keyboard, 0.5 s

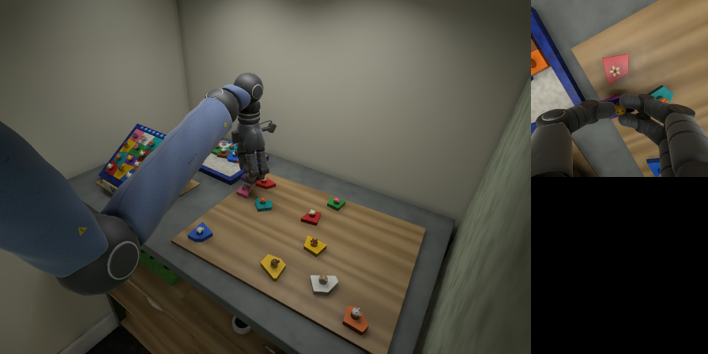R -37 498 786, 1 100 0, 47 -1 -88, 4, tips 0 -17 159, 15 9 160, -15 9 160. Base. Camera 563, 1 54 84, 100 -2 0

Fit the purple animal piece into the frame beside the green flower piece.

> a81 w112 q3 x4
